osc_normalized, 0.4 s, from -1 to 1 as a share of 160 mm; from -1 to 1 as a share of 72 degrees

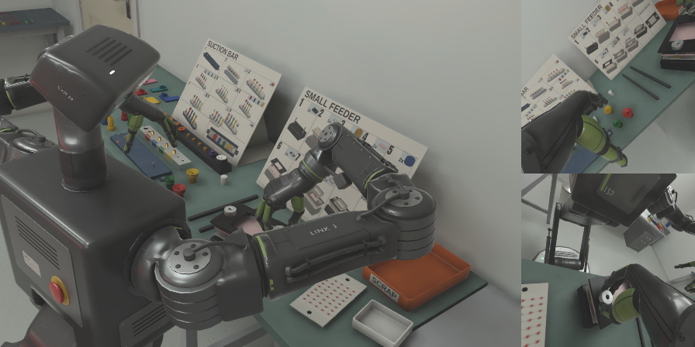R 397 -85 913, 0 1 -100, -79 62 1, 19, tips 15 31 124, 24 64 125, 6 65 125, -10 43 56, -22 41 51. L 384 331 961, 1 0 -100, -91 42 0, 96, tips 15 12 123, 21 -106 124, 4 -106 125, -13 -107 122, -28 -104 102. Base. Camera -315 -624 1563, 66 56 -50, 67 -74 5

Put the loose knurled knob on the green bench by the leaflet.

[0.004, 0.004, -0.001, -0.001, -0.002, 0.486, 0.90, 0.000, 0.000, 0.000, 0.000, 0.000, 0.000, 0.000, 0.000, 0.000, 0.000, 0.000, 0.000, 0.000, 0.000, 0.000, 0.002, 0.002, -0.001, 0.000, 0.000, 0.000, -1.00, 0.000, 0.000, 0.000, 0.000, 0.000, 0.000, 0.000, 0.000, 0.000, 0.000, 0.000, 0.000, 0.000, 0.000, 0.000, 0.000, 0.000, 0.000]
